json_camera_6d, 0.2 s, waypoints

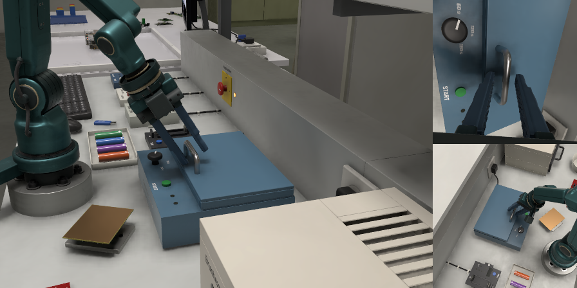R -43 12 815, 48 74 47, 83 -56 3, 30. Camera 1181, 0 -92 -39
{"arm": {"position": [-0.043, 0.012, 0.815], "rotation": [-0.287, -0.373, 0.882, 0.829, -0.558, 0.034], "gripper": 0.030}}

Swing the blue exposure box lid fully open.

{"arm": {"position": [-0.043, 0.012, 0.815], "rotation": [-0.286, -0.374, 0.882, 0.829, -0.558, 0.032], "gripper": 0.022}}
